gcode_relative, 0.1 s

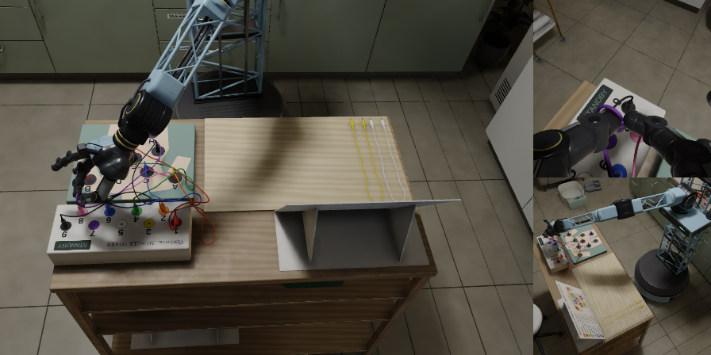R 955 -508 985, 23 -69 -69, -93 -36 4, 1, tips 0 -13 176, 30 95 176, 0 11 178, -30 94 176. Base. Camera 1691 -246 1970, -58 16 -80, 19 98 6

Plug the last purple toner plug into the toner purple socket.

G91 G1 X4.0 Y-1.3 Z-8.0 A0.0 B0.0 C0.0 S0.0
